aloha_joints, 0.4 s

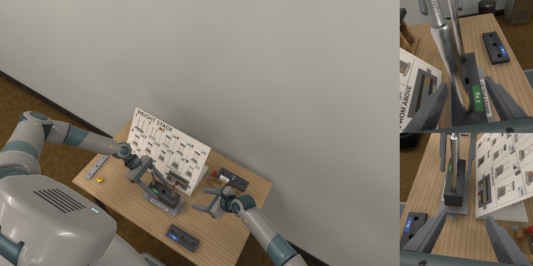R joints 44 42 -78 104 -104 43 -37, 499 -59 911, 4 65 -76, 100 -6 0, 75. L joints 44 48 -93 92 -60 27 -87, 462 128 844, 0 -77 -64, -100 -1 0, 72. Torso joints 921. Base. Camera 81 -188 2047, 52 22 -83, 51 -85 9
[0.776, 0.841, -1.626, 1.613, -1.053, 0.474, -1.512, 0.56, 0.759, 0.735, -1.362, 1.812, -1.820, 0.752, -0.649, 0.59, 0.921, 0.000, 0.000, 0.000]

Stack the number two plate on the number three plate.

[0.913, 1.038, -1.675, 1.817, -1.123, 0.484, -1.309, 0.56, 0.567, 0.818, -1.389, 1.795, -1.686, 0.564, -0.973, 0.62, 0.922, 0.000, 0.000, 0.000]
